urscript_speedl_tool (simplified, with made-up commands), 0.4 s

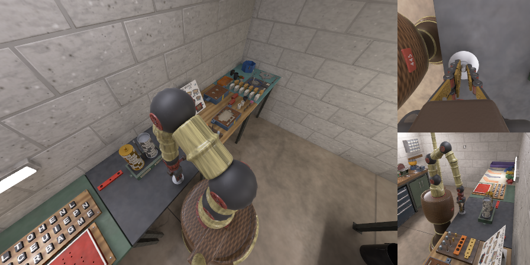R -142 900 322, 0 100 0, -76 0 64, 14. Base. Camera 961, 0 79 62, 100 0 0

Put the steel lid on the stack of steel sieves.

speedl(in_tool([0.001, 0.101, -0.190, 0.00, 0.00, 0.00]), a=5)
rq_move(255)
set_base([0.000, 0.000, 0.000])
